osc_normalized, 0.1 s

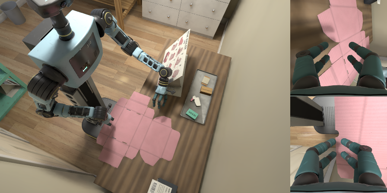R 223 -154 44, -13 14 -98, 99 1 -13, 10, tips 19 -13 131, 19 13 131, -19 13 131, -19 -13 131. L 504 73 87, 13 -71 -69, -27 -69 67, 46, tips 19 31 131, 19 -31 131, -19 -31 131, -19 31 131. Base. Camera 609 -398 1113, -19 43 -89, 91 41 0

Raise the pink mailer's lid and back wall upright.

[0.000, -0.012, -0.071, 0.000, 0.000, 0.000, 0.81, 0.000, 0.000, 0.000, 0.000, 0.000, 0.000, 0.000, 0.000, 0.000, 0.000, 0.000, 0.000, 0.000, 0.000, 0.000, 0.000, 0.000, 0.000, 0.18, 0.000, 0.000, 0.000, 0.000, 0.000, 0.000, 0.000, 0.000, 0.000, 0.000, 0.000, 0.000, 0.000, 0.000, 0.000]
